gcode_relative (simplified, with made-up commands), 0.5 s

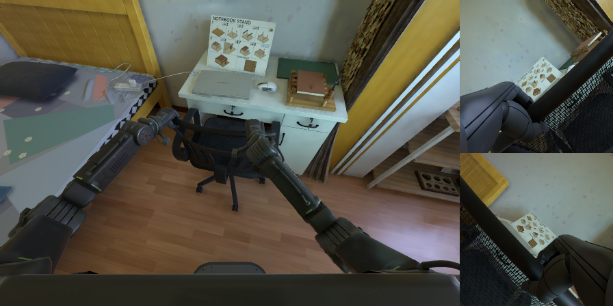R 599 -73 927, 50 0 -87, 86 7 50, 2, tips 14 17 104, 17 32 100, 4 31 98, -9 40 52, -19 35 43. L 658 208 924, 46 -20 -87, -79 35 -50, 2, tips 13 -26 104, 16 -41 104, 4 -40 105, -10 -41 101, -23 -71 92. Base. Head 0 54. Camera 124 -1 1454, 58 0 -81, 0 -100 0

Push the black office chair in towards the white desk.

T1 G91 G1 X0.3 Y-0.1 Z-0.2 A0.0 B0.0 C0.0 S0.0
T1 M100 (middle) -1.0 -0.4 -0.7
T2 G91 G1 X1.1 Y0.4 Z-0.2 A0.0 B0.0 C0.0 S0.0
